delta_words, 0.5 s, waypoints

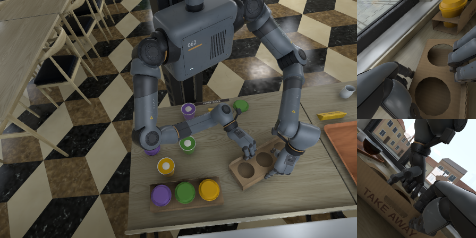R 221 822 327, 23 87 -44, 50 -50 -71, 0, tips 15 34 124, 24 50 123, 6 51 123, -13 50 120. L 309 840 285, -9 94 32, 29 -28 92, 68, tips 17 9 122, 29 -108 123, 6 -44 75, -13 -41 67. Base. Camera 881, -9 83 54, 99 11 0

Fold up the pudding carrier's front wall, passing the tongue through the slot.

R right 2 down 1 near 5 tipnear 2 tipright 1t502513496i499493497m500501499r500500500 L left 3 up 1 away 2 tipaway 5 tipright 2 close 1t499504501i500504501m500500500r500500500 B500500500
